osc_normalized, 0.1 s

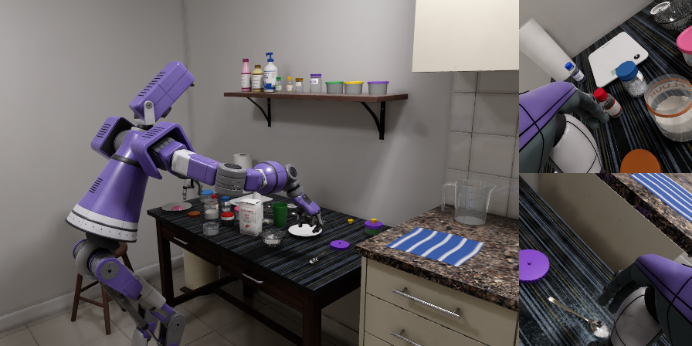R 469 -514 136, 6 20 -98, 36 -92 -16, 44, tips 15 17 124, 23 77 125, 6 76 125, -10 40 66. L 444 253 111, 0 0 -100, -100 -9 0, 81, tips 15 1 124, 24 -94 125, 6 -95 125, -10 -40 66. Base. Camera -665 -1526 710, 64 73 -23, 75 -67 -2

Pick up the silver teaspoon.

[-0.022, -0.063, -0.112, -0.030, 0.039, -0.018, 0.08, 0.000, 0.000, 0.000, 0.000, 0.000, 0.000, 0.000, 0.000, 0.000, 0.000, 0.000, 0.000, 0.000, 0.000, 0.000, 0.000, 0.000, 0.000, -0.68, 0.000, 0.000, 0.000, 0.000, 0.000, 0.000, 0.000, 0.000, 0.000, 0.000, 0.000, 0.000, 0.000, 0.000, 0.000]
